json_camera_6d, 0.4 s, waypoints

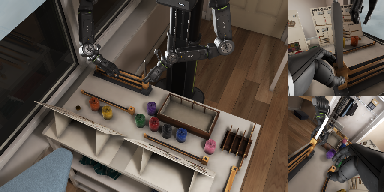R -166 -122 1690, 24 58 78, 87 24 -44, 28, tips 13 19 105, 20 60 106, 5 60 105, -8 34 55, -18 33 50. L 12 -102 1769, -48 31 82, 45 -71 54, 32, tips 13 -17 105, 20 -61 105, 5 -61 105, -9 -36 47, -18 -35 43. Base. Camera 1463, -4 -61 -79
{"right": {"position": [-0.166, -0.122, 1.690], "rotation": [0.439, -0.777, 0.450, 0.867, 0.235, -0.439], "gripper": 0.028, "thumb": [0.013, 0.019, 0.105], "index": [0.020, 0.060, 0.106], "middle": [0.005, 0.060, 0.105], "ring": [-0.008, 0.034, 0.055], "little": [-0.018, 0.033, 0.050]}, "left": {"position": [0.012, -0.102, 1.769], "rotation": [-0.749, -0.631, -0.203, 0.454, -0.711, 0.536], "gripper": 0.032, "thumb": [0.013, -0.017, 0.105], "index": [0.020, -0.061, 0.105], "middle": [0.005, -0.061, 0.105], "ring": [-0.009, -0.036, 0.047], "little": [-0.018, -0.035, 0.043]}, "base": [0.000, 0.000, 0.000]}

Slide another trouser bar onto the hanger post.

{"right": {"position": [-0.179, -0.066, 1.714], "rotation": [0.804, -0.590, 0.076, 0.480, 0.567, -0.670], "gripper": 0.028, "thumb": [0.013, 0.019, 0.105], "index": [0.020, 0.060, 0.106], "middle": [0.005, 0.060, 0.105], "ring": [-0.008, 0.034, 0.055], "little": [-0.017, 0.033, 0.049]}, "left": {"position": [0.051, -0.130, 1.699], "rotation": [-0.748, -0.632, -0.204, 0.455, -0.711, 0.536], "gripper": 0.044, "thumb": [0.013, -0.011, 0.105], "index": [0.020, -0.067, 0.105], "middle": [0.005, -0.067, 0.105], "ring": [-0.009, -0.034, 0.054], "little": [-0.018, -0.032, 0.050]}, "base": [0.000, 0.000, 0.000]}
